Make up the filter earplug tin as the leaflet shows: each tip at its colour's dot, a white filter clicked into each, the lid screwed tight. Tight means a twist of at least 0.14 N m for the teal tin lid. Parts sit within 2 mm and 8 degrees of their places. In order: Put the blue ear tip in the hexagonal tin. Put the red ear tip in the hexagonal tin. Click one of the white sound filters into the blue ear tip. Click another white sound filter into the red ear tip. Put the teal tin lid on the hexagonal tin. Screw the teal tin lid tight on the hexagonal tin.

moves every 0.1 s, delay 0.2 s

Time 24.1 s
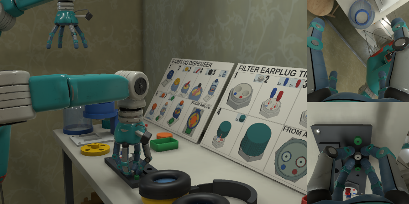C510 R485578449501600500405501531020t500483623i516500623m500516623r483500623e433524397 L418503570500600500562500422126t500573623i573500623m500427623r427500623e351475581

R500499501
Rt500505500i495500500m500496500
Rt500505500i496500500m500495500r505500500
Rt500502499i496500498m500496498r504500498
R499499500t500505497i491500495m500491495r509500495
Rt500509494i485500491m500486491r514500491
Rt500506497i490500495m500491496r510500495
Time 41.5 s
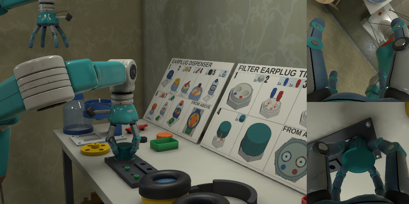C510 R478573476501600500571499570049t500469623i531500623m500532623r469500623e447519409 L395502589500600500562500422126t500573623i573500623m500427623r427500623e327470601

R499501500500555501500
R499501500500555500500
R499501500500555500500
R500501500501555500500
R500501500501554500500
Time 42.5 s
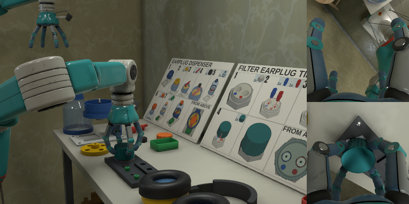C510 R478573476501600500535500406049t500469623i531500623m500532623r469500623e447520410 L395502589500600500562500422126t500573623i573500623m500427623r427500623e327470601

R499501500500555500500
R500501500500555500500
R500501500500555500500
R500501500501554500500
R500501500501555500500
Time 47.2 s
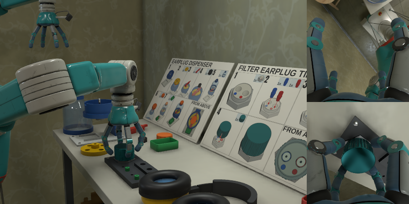C510 R478574476501600500535500406062t500462623i537500623m500537623r463500623e448521409 L395502589500600500562500422126t500573623i573500623m500427623r427500623e327470601

Rt500505500m500495500
Rt500504500i495500500m500495500r505500500
Rt500504500i495500500m500500501r505500500
Rt500500501i499500500r501500500
Rt500504499i493500498m500492498r507500498
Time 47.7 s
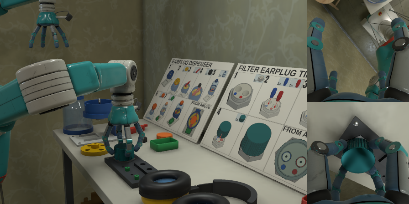C510 R478574476501600500535500406053t500468623i533500623m500534623r467500623e448521409 L395502589500600500562500422126t500573623i573500623m500427623r427500623e327470601

Rt500509497i487500496m500485495r513500496
R500499499500504500500t500512496i482500494m500482494r518500494
R500499499500522500500
R500499500500543499500m500484495
R499500500500553499500
R499499500501555500500
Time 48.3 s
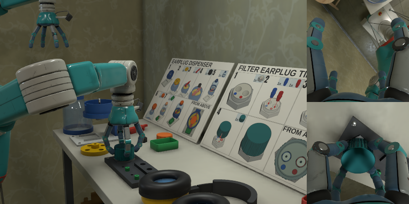C510 R478574476500600500522500403050t500469623i531500623m500532623r468500623e448521409 L395502589500600500562500422126t500573623i573500623m500427623r427500623e327470601

R499499500501555500500
R499499500501555500500
R499499500501554500500
R499499500501555500500
R499499500500555500500
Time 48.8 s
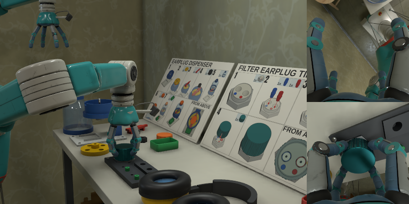C510 R478574476501600501430501429050t500469623i531500623m500532623r469500623e448521409 L395502589500600500562500422126t500573623i573500623m500427623r427500623e327470601

R499499500500555500500
R499500500501555500500
R499499500501555500500
R499499500501555500500
R499500500501555500500
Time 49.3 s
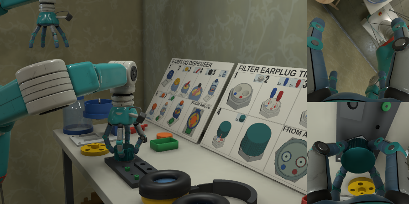C510 R478574476501600501403501522050t500469623i531500623m500532623r469500623e447521409 L395502589500600500562500422126t500573623i573500623m500427623r427500623e327470601

R499499500501555500500
R499499501501555500500
R500500501501555500500
R500499501501551500500
R500499501500532500500
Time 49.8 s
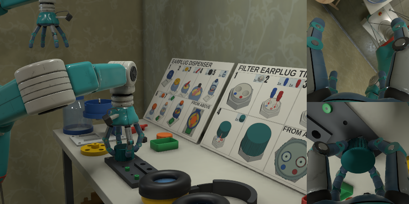C510 R478574476501600501468499595050t500469623i531500623m500532623r469500623e447521409 L395502589500600500562500422126t500573623i573500623m500427623r427500623e327470601

R500499500500512500500
hold
hold
Rt500506499i491499498m500492499r508499498
R500498501t500499500i499500500m500499500r501500500
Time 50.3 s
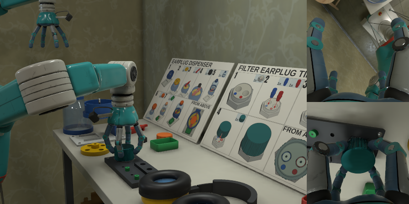C510 R478574476501600501517499599050t500469623i531500623m500532623r469500623e448521409 L395502589500600500562500422126t500573623i573500623m500427623r427500623e327470601

Rt500498500i501500500m500501500r499500500
R499498500500496500500t500497500i503500500m500503500r498500500
R499498500500479500500t500497500i503500500m500504500r496500500
R499498499500460500500t500497500i503500500m500504500
R500499499500451500500i503500500m500502500
R500499500500450500500t500498500m500501500r498500500
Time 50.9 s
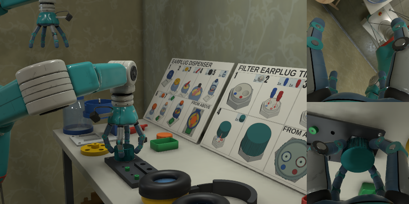C510 R478574476501600501504499600056t500465623i534500623m500535623r466500623e448521409 L395502589500600500562500422126t500573623i573500623m500427623r427500623e327470601

R500499500500449500500m500501500
R499499500499449500500i501500500
R499498499499449499500
R499498499500449500500
R500498499500449500500
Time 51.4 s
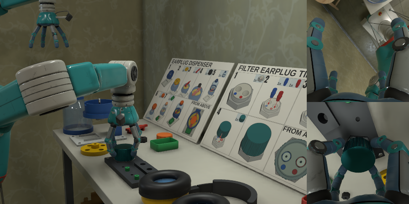C510 R478574476500600501422500563061t500463623i537500623m500537623r463500623e448521409 L395502589500600500562500422126t500573623i573500623m500427623r427500623e327470601

R500499500500449500500
R499499500499449500500
R499499500499449500500
R499499500500450500500
R500499499500450500500
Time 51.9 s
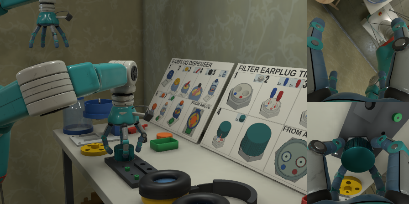C510 R478574476500600500404500473061t500463623i537500623m500537623r463500623e448522409 L395502589500600500562500422126t500573623i573500623m500427623r427500623e327470601

R500498499500449500500
R500498499500449500500
R499499500500449500500
R499499500500453499500
R499499500500470499500
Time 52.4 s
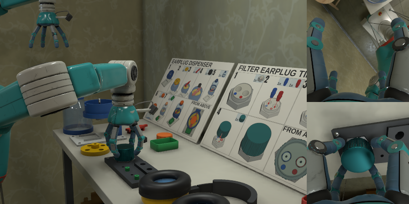C510 R478574476500600500465501406061t500463623i537500623m500537623r463500623e448522409 L395502589500600500562500422126t500573623i573500623m500427623r427500623e327470601

R500499499500489500500
hold
hold
R499498500
hold
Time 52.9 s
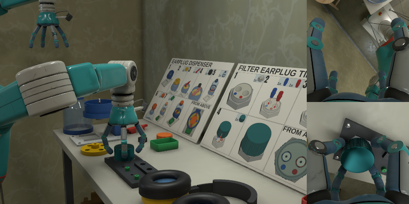C510 R478574476501600501510501400061t500463623i537500623m500537623r463500623e448522409 L395502589500600500562500422126t500573623i573500623m500427623r427500623e327470601

Rt500505500i495500500m500495500r505500500
hold
Rt500505500i495500500m500495500r505500500
Rt500505500i495500500m500495500r505500500
Rt500503500i495500500m500498500r505500500
Ri496500499m500496499r504500499
Rt500507498i490500497m500489497r510500497
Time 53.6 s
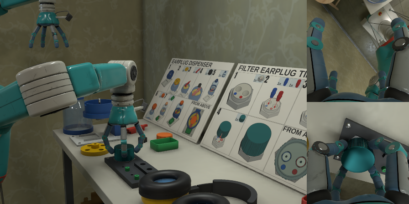C510 R478574476501600501509501400052t500468624i532500624m500533623r467500624e448522409 L395502589500600500562500422126t500573623i573500623m500427623r427500623e327470601

Rt500511496i484500494m500483494r516500494
R499500500500512500500t500512496i483500494m500482494r517500494
R499500500500533500500
R499500500500548500500m500483495
R500500500500553500500
R499500500501554500500
